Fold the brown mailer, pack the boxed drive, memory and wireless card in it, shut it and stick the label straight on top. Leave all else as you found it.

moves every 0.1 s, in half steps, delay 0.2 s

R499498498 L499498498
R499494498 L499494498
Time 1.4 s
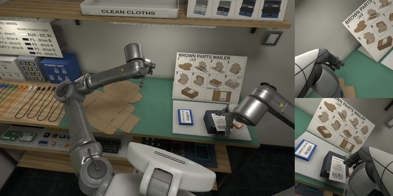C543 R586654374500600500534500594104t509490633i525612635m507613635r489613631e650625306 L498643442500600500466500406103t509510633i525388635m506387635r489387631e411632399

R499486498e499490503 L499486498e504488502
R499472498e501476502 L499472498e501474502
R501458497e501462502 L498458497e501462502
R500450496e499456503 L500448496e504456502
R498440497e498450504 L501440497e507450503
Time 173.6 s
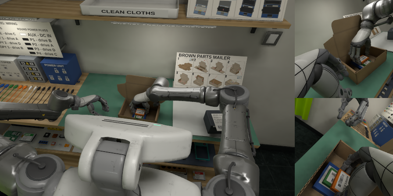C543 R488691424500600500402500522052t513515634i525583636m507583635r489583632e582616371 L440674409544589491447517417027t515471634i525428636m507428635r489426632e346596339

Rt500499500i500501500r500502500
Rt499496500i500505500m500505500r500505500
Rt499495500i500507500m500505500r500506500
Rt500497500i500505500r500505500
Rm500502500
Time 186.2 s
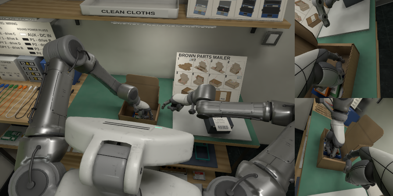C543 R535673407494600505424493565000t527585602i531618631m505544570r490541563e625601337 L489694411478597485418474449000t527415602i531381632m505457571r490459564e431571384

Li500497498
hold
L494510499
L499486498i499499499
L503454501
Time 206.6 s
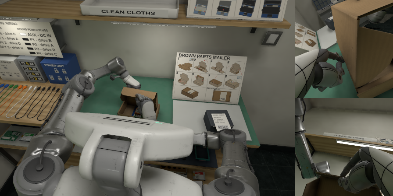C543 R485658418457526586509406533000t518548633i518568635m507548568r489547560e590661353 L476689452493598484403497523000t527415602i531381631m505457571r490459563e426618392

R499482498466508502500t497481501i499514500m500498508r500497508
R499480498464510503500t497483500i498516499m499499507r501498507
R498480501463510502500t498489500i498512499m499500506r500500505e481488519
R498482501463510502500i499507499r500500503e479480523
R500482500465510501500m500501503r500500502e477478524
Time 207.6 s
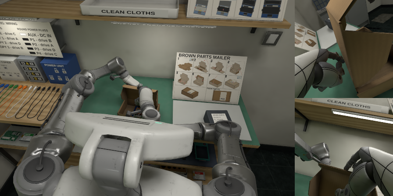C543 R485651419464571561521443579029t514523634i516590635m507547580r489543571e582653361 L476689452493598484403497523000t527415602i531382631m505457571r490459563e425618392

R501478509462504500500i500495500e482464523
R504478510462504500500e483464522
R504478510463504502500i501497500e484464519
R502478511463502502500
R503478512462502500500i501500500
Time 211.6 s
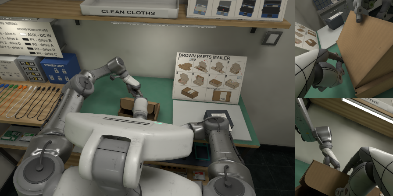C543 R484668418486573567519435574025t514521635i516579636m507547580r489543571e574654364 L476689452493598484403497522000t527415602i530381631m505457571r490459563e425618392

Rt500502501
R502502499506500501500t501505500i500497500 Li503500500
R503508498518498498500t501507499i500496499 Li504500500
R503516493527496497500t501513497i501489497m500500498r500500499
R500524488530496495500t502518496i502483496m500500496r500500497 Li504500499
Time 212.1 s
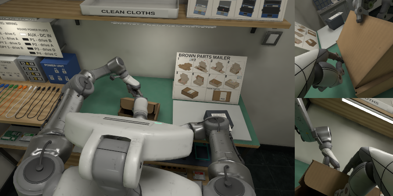C543 R484668418486571569520434572024t514521635i516576636m507547580r489543571e574654364 L476689452493598484403497522000t527415602i530381631m505457571r490459564e425618392

R498532482527496495500t502523494i503477493e498518489 Li503499499
R496538479523498495500t501520495m500500497r500500497e494520490 Li503500499
R496532482518498496500t501516496i503483495m500500497r500500497e491516494
R497518488t500513496m500500497r500500497
Rt499508498i502489497m500500497r500500497 Li501501500
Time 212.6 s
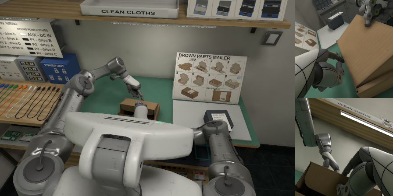C543 R484675415487554583515418556005t516535632i517565634m507547576r489543568e573659361 L476689452493598484403497522000t527415602i532381631m505457571r490459563e425618392

Rt498503499i500494498m500500497r500501497 Li501501501
Rt498499500i500497499m500500497r500501497 Li500501501
Rt498498501i500499500m500500497
Rt498498501i500499500m500501499r500501499
Rt498498500i500501500m500501501r500501501 Li501500500
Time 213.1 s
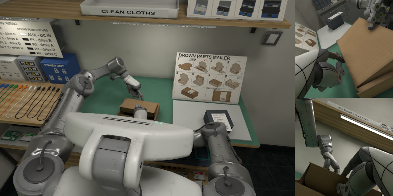C543 R484676414487552584514417554007t516533633i517565634m507547571r489544563e573660361 L476689452493598484403497522000t527415602i532382631m505457571r490459563e425618392

Rt498498500m500500503r500500502 Li501500500
Rt499498500m500500504r500499503
Rt499498500m500500504r500499503
R502500499t499499500i499500500
R501506494497500502500t499500500i499500500m500500499r500501500 Li500499500
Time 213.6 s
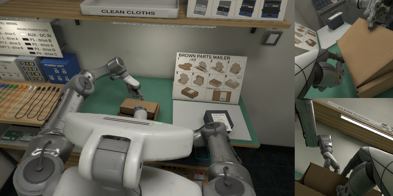C543 R484676414486552584514417554011t515530633i517568635m507547573r489544565e573660361 L476689452493598484403497522000t527415602i531382631m505457571r490459563e426618392

R500512488490500504500t500501500i501500500r500501498
R499514487486498504500i501500500m500500498
R500510488482498504500t500501500r500500499
R499506491480500505500t500500499
R499504491477500505500t500498500i500500499e502500499 Li501499499
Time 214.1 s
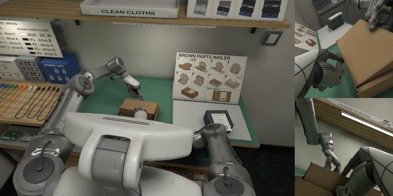C543 R483679412485558580515422560014t515529634i517571635m507547573r489545564e574662360 L476689452493598484403497523000t527415602i531381631m505457571r490459563e425618392

R499504491474500507500t499494500i500504499r500499501e504498500 Li500501500
R499504491469500507500t499498501i499502500m500500502r500499503e506500499 Li500501500
R499504491466500507500t499496501i499504500m500499504r500499503e505502497
R499504491465500508500t499494500i499507500m499500505r500499504e503500498
R500504493465500508500i500507499m499500505r500500503e504498500
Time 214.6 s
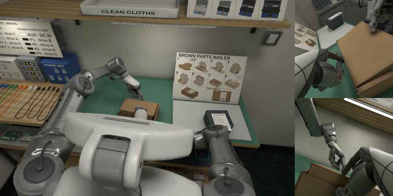C543 R483681409481575564519439577020t515526634i517577635m507547574r489544566e575662359 L476689452493598484403497523000t527415602i531381631m505457571r490459563e425618392

R501504494466500509500i500506500r500500503
R501504497466500509500t500499500m500500502r500500502
R502504499465500508500e504492502
R502508499469500507500i500499500
R500512500475500506500i500498500
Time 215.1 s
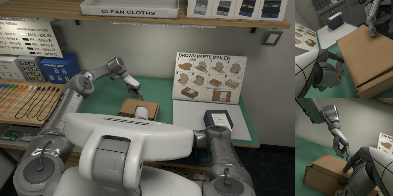C543 R482683407474589538523468592030t514520634i516586635m506547580r489544571e576662359 L476689452493598484403497523000t527415602i531382631m505457571r490459563e425618392

R502512499485500502500i500496500
R501504497494500501500i500495500
Ri500494500
Ri499493500
Ri500492500
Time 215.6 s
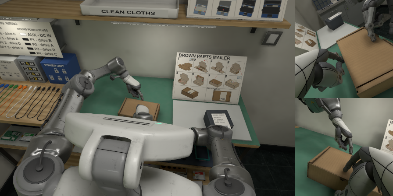C543 R482684407470592525524482595031t514520634i516587635m507547580r489543571e577662359 L476689452493598484403497523000t527415602i531382631m505457571r490459563e426619392

Ri500491500
Ri500490499
Ri500489499
Ri500489499
R501482497t500502501i500495500 L490482504500496500500
R502440496t500503501i500493500e496468519 L473452517500490500500
R513410499500500500500t501504500i500496500e506452525 L455430519500482500500
R535410499503500498500t501505500i500495500e527450516 L443424503500478500500
R562432501507498496500t501505500i500495500e557462497 L432438481505474497500
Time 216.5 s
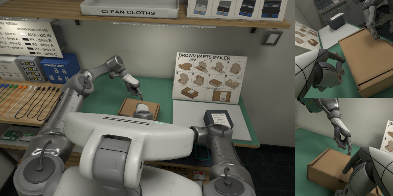C543 R483677407470592524524482596025t514522635i516580636m507547580r489543571e577657362 L472684455494598483402497518000t527415602i531382631m505457571r490459563e422614392

R590454505508496495500t500505499i500495499e586472475 L424460465511472491500
R606470507510496496500t501517496i502483496m500500498r500500498e606474458 L418484455515470486500
R613476507511498495500t500503499i500497499m500500501r500500501e608472447 L414498450517470485500
R614476509511498495500t500509498i501491498m500500498r500500498e607472438 L413502448518470484500
R613476507511496495500t498492502i498509502m500500502r500500501e604470428 L412504449518472484500
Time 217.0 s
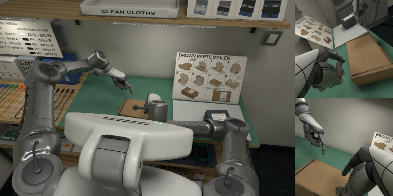C543 R503663409473592530521476595006t516535633i517566633m507547579r489543570e598648355 L454673449503600491400503494000t527415602i531382631m505457571r490459563e387596381

R614478505511496495500m500500501e598470420 L430504459513478487500
R610480499511496495500e593466414 L466500479506488494500
R611484492511496495500e587464406
R611488485511496495500e582462397 L504500500
R608494473513496494500e575466385
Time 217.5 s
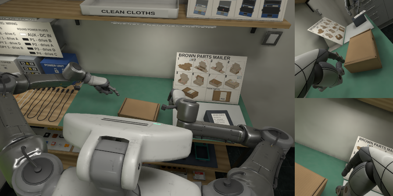C543 R532657410476589538516465592015t515529634i516573635m507547580r489543571e624639333 L438674441513599504404514477000t527415602i531382631m505457571r490459563e368596367

R602498460515496493500e568466375
R600502449517496494500e561460363
R598506441516496495500
R598510439516496495500
R600510438516496495500
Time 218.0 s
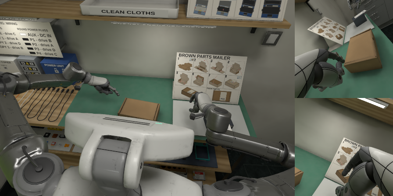C543 R559657402479585548511453588016t515528634i516574635m507547580r489543571e640628300 L439674441513599503404514477000t527415602i531382631m505457571r490459563e368596367

R591510441515496493500e512424379 Le505502504
R576510448513496494500e501426410
R565510457511496495500e497444427
R563510461510496496500
R560510460508496497500e491504425
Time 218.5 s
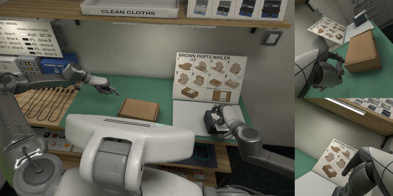C543 R581659387482580558504442581016t515528634i516574635m507547580r489543571e643610271 L439674441513599503404514477000t527415602i531382631m505457571r490459563e368595367

R561506462508496497500
R559504463509498499500
R541502475506500499500
hold
hold
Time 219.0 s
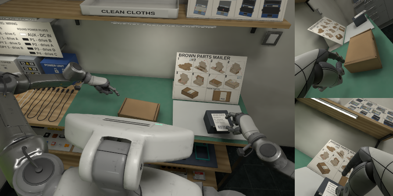C543 R596661378482576563500436577016t515528634i516574635m507547580r489543571e640620250 L439674441513599503404513477000t527415602i531382631m505457571r490459563e368596367

hold
hold
hold
R501496497
R501496497 L497498499
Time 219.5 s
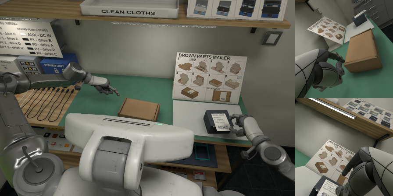C543 R596661378482576563499436577016t515528634i516574635m507547580r489543571e640620250 L439674441513599503404513477000t527415602i531382631m505457571r490459563e368596367

hold
hold
R501502497503500501500
R499522498514500500500
R497546499523500500500
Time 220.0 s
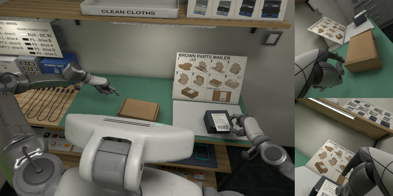C543 R597660378482576563499436577016t515528634i516574635m507547580r489543571e639621249 L439674441513599503404513477000t527415602i531382631m505457571r490459563e368596367

R497560502522500501500
R498562504513500501500
R496558505
R497550507
R498532515
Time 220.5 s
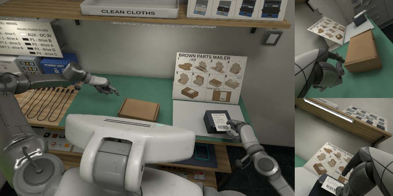C543 R596673379482566573500426567016t515528634i516574635m507547580r489543571e623664242 L439674441513599503404513477000t527415602i531382631m505457571r490459563e368596367

R501516521
R501504513
R499500503
hold
hold
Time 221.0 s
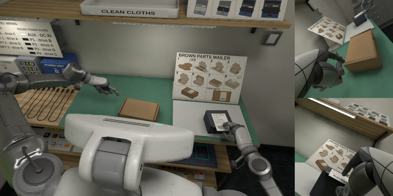C543 R596680383482566573500426567016t515528634i516574635m507547580r489543571e620670246 L439674441513599503404513477000t527415602i531382631m505457571r490459563e368596367

Rt500503500i500499500
Rt501506500i500496500
hold
Rt501505500i500496500
Rt501504500i501495500
